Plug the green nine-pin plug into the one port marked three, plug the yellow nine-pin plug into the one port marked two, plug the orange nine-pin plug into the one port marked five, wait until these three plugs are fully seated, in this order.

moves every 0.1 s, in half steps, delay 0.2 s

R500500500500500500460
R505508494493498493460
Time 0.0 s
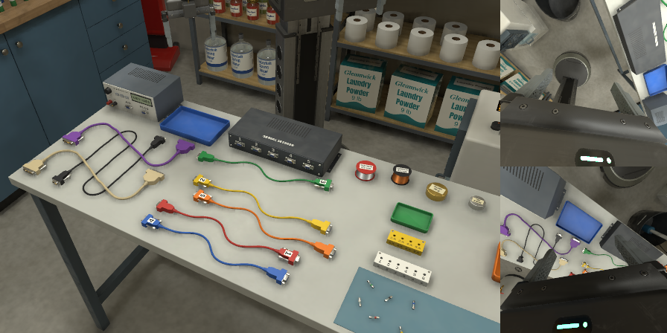C542 R458646547500600500597500525110e438561605 L574635551500600500403500475110e615550607

R516522484483494483460
R523534477476492473460
R525538473472490470465
R527538472472490470500
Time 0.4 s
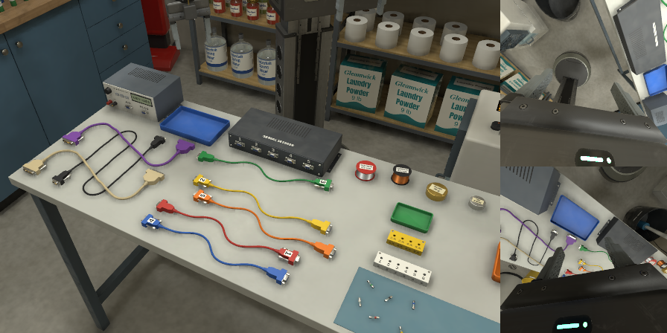C542 R460649545507599493596495527070e434565607 L574635551500600500403500475110e615550606

R530538470471490472500
R533538470472490473500
R532538468470490474500
R535540466470490474500
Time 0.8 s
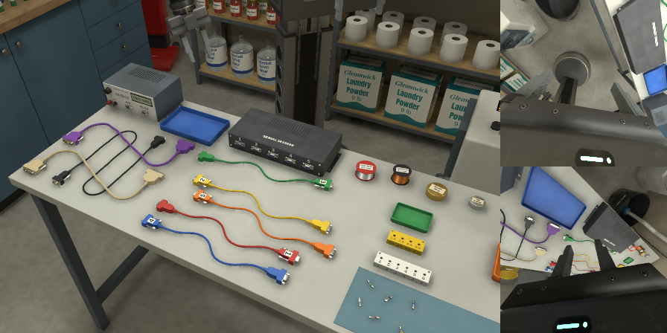C542 R465657539528593476592482536041e421583612 L574635551500600500403500475110e615550606

R538540464469490476500
R547542458469488476500
R554544451467488477500
R564544441469486483500
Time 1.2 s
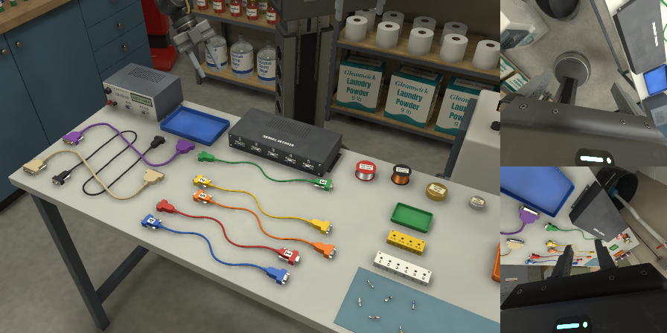C542 R472664532545581461585475546041e414600615 L574635551500600500403500475110e615550606

R573542433473486492500
R581536424478484500500
R586528424484484509500
R588520423490484514500
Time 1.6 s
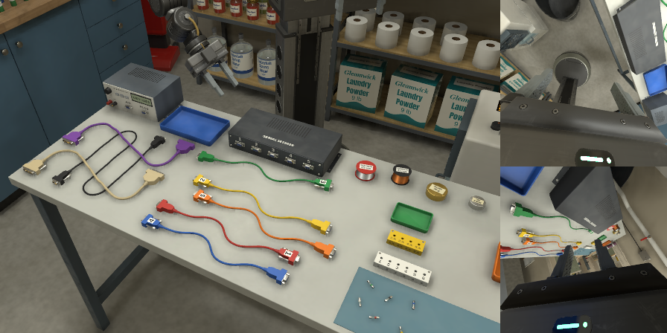C542 R485673521556567452577478559041e413613609 L574635551500600500403500475110e615550607

R589516424495484521500
R588516427499482523500e597578363
R588516427502482528500e609538362
R588518427506482530500e615500367
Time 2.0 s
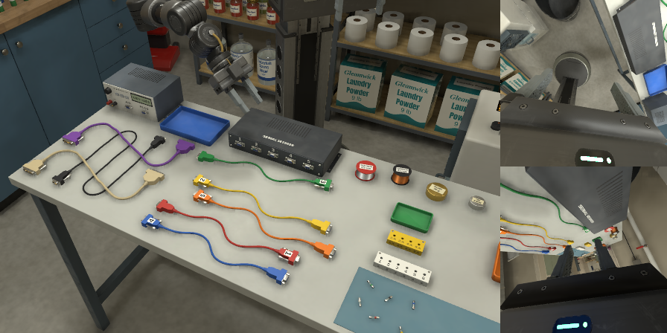C542 R501677506555570454572489569041e422639587 L573635551500600500403500475110e615550607

R588518430510480532500e620462374
R584518432513480533500e625434385
R582518432514480534500e634420398
R580522433515480533500e649410409
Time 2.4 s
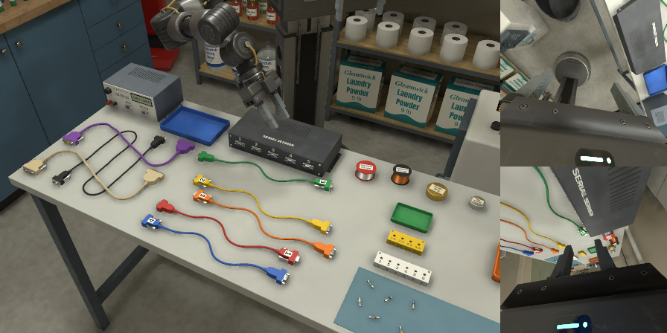C542 R519681492547581465563498578041e444642561 L574635551500600500403500475110e615549607

R577528435517480532500e668410423
R567532442515482529500e676424442
R552536452513486523500e664452463 Le501500502
R542540462511488516500e663474480
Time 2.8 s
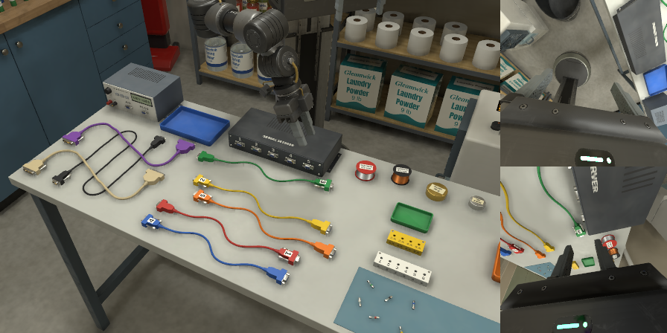C542 R534686479532593480550501586041e472625543 L574635551500600500403500475110e615549606

R532546468509490513500e666500495
R527540472505490511500e663516507
R523542474503492508500e636538513
R521540478501494504500e588544512
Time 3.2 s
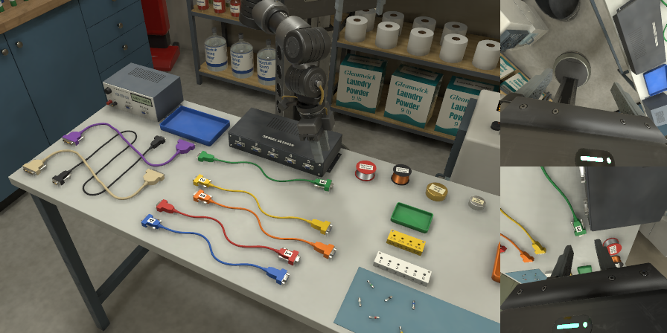C542 R542693471523597490542500591041e505619537 L574635551500600500403500475110e615550607

R515536483
R508530490500500500500
hold
hold
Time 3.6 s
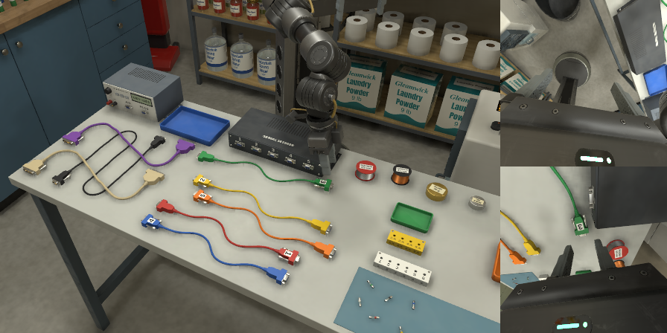C542 R546700468521597491539500592041e524625539 L574635551500600500403500475110e615550607

hold
hold
hold
hold
